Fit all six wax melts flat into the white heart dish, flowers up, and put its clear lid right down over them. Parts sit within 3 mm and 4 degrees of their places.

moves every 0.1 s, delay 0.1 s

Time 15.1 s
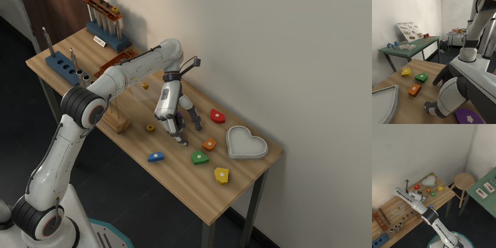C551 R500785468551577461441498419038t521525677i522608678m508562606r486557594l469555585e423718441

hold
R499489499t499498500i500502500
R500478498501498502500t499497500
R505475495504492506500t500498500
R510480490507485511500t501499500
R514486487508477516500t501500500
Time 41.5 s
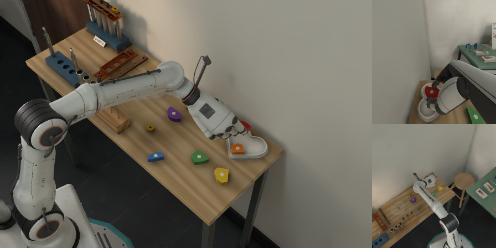C551 R539767463558577526544496410019t522539676i521594678m509564589r485561579l469559572e408696410

R500520515503511493500
R500515508502506496500
R500508502501502498500
hold
hold
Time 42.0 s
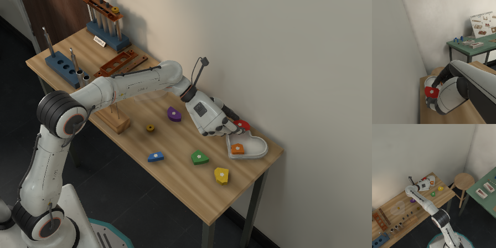C551 R540776471571568517526497403019t522539676i521594678m509564589r485561579l469559572e415702421

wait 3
R499499499
hold
hold
R500498498
R500499498t501506499i501494499r500500501l501500501
R499501499t501505499m500500502r500500502l501500502
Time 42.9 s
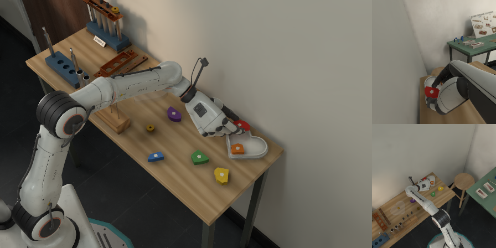C551 R540776470571568517527497404019t522539676i521594678m509564589r485561579l469559572e415702421

R499503499i500495499m500499503r500499503l501499503
R500504499t500504500i500496499m500499504r500499503l501499503
R500504499m500499504r500499503l501498503
R500503499t500503499m500500504r500499503l501499503
R499503499m500500504r500499503
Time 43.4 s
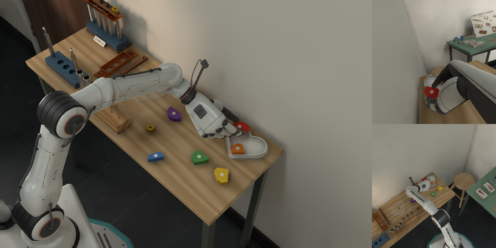C551 R540778470571568517526497404019t522538677i521595678m509562593r486560583l469558576e416702421

R499504499i500496499l501500502
R500504499t500503500m500500503r500499502
R500504499i500497500l501499501
R499504499
R499503499r500500501l500500501
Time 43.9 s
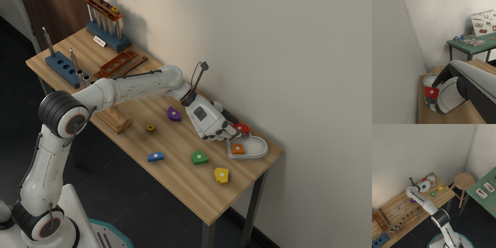C551 R540781470571568517527497404020t521538677i521595678m510562598r486558587l470557579e416702422

R499502499
R500501499m499500501
hold
hold
Rm500500501
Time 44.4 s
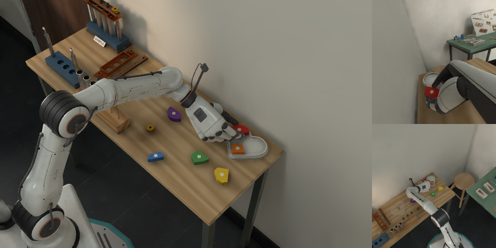C551 R540782470571568517527497404019t521538677i521595679m509562598r486558588l469557580e417703422

Rt500501500i500498500
Rt500499500i500501500m500500499
Rm500500499
Rt500498500i500502500
Rt500498500i500502500
Rt500497500i500503500
Rt500498500m500500503r500500503l500500502
Rt500499500i500500499
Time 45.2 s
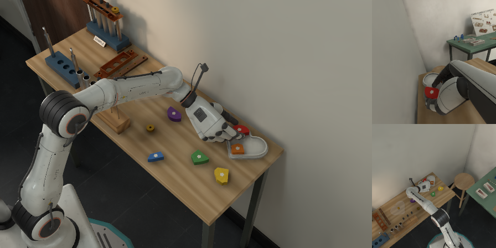C551 R540782470571568517527497404024t521535677i521599679m509562598r486558588l469557580e416703422

Rm500499505r500500503l501499504
Rt500501500m500500503r500500503
Rm500500503r500499502
Rm500501503r500499502l500500501
hold
hold
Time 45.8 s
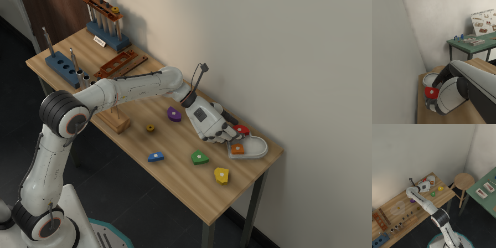C551 R540782470571568517527497404024t521535677i522599678m509561605r486557593l470556584e416703422

R499488499t500496500i500503500
R497476498t500491500i500508500
R486472493500500499500t500487500i500512500
R473476486
R460479482501499499500
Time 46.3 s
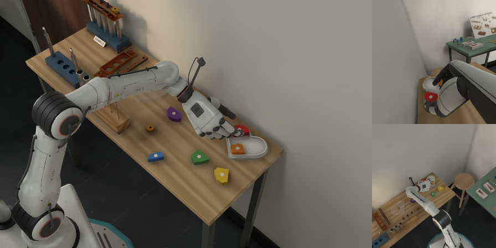C551 R536773468572568517527496404039t521525677i522608678m509562606r486557594l469556584e413700419

R451482482501499500500i500502500
R445486486499499502500
R442489492499500504500
R441493499498502506500
R441497505497504509500
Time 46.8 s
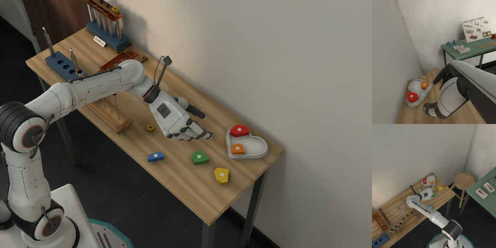C551 R508765462570569518528497404044t521522677i522612678m509562606r486557594l469556584e395692403

R444503510497508514500
R447509512497514518500
R457514511497521522500
R467518509499528525500
R478519507502532524500
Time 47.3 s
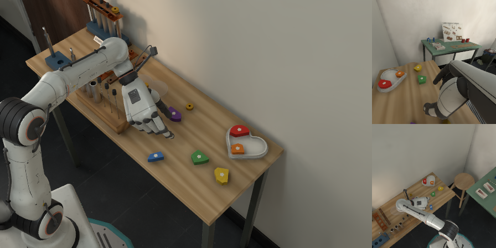C551 R479770466549587499503497400044t521522677i522612678m509562606r486557594l469556584e394692408

R485517506503533521500
R490514504505534518500
R493512503507535516500
R496509502509536514500
R500506502510537511500
